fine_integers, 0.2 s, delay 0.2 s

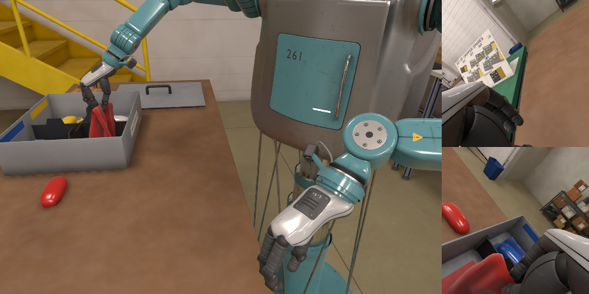R 389 -553 162, 3 -1 -100, 92 -40 3, 0, tips 13 34 125, 17 48 125, 4 49 126. L 472 190 132, 14 -2 -99, -98 14 -14, 30, tips 15 -24 124, 21 -69 125, 4 -69 125. Base. Camera 758 344 510, -62 -62 -48, -70 71 0
38888,-55280,16240,26013,17096,271,0,1260,3414,12492,1722,4818,12466,395,4925,12562,47211,19033,13222,-19937,22945,-1613,2969,1543,-2416,12411,2086,-6883,12536,398,-6886,12510,0,0,0

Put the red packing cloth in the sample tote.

36143,-53285,14975,26139,17274,122,7,1680,5688,11709,1959,3510,11928,477,4251,12203,47195,19057,13250,-19938,22944,-1618,2997,1530,-2409,12409,2106,-6888,12504,404,-6956,12518,9,8,0
